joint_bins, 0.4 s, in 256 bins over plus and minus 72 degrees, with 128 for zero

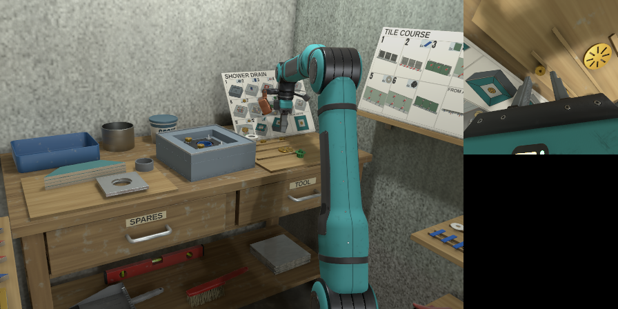R joints 27 21 82 0 76 -84, 777 -367 65, 0 1 -100, -84 54 0, 37. Camera -466 682 517, 79 -51 -34, -53 -85 3

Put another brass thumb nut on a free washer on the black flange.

128 128 128 128 128 128 86
